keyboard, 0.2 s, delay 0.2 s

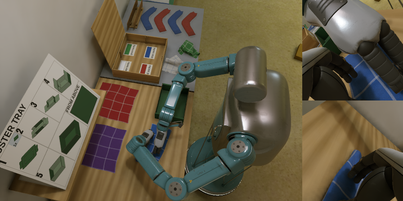R 47 1225 441, 0 100 0, -42 0 -91, 47, tips 15 16 124, 22 78 125, 4 78 125. L -19 1227 471, 1 100 2, -42 2 -91, 47, tips 15 -16 124, 21 -77 126, 4 -78 126. Base. Camera 1256, 0 85 52, 100 0 0

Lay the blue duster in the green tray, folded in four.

L> f1 x1
